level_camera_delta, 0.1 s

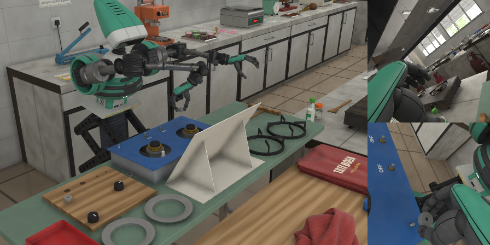R -18 740 1882, 0 100 0, -100 0 -1, 20, tips 15 29 124, 24 64 125, 6 64 125, -10 43 56, -22 42 51. L 361 646 2185, 69 71 -17, -69 71 16, 73, tips 15 -3 125, 21 -91 126, 4 -91 125, -12 -91 122, -27 -91 108. Base. Camera 872, 0 40 92, 100 0 0

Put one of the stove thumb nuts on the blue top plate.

R505517494500500500485t503525491i498485495m500490496r500499500l500500500 L500500500500500500499t500500500i500500500m500500500r500500500l500498499 B500500500
